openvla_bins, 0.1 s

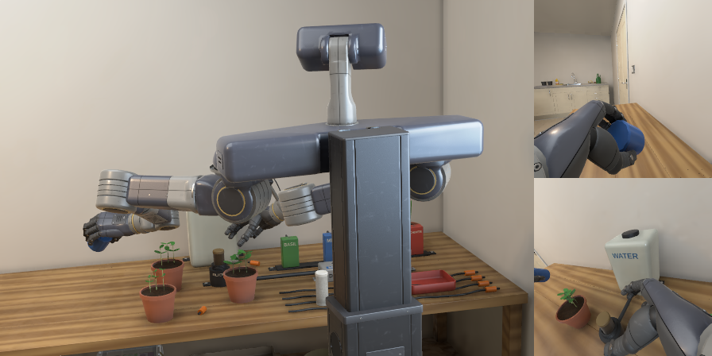R -90 172 2157, -69 72 -11, -34 -19 92, 87, tips 15 -4 124, 24 98 126, 6 98 125, -10 40 66, -21 39 60. L -460 161 2089, -47 55 70, 88 35 31, 47, tips 16 -17 124, 22 -78 125, 3 -79 125, -13 -71 121, -28 -73 109. Base. Camera 754, -5 -98 -21

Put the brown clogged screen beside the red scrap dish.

120 136 126 128 128 128 201 128 135 128 128 123 128 128 121 128 128 128 128 128 128 128 128 128 128 128 128 128 85 128 128 128 128 128 128 128 128 128 128 128 128 128 128 128 128 128 128
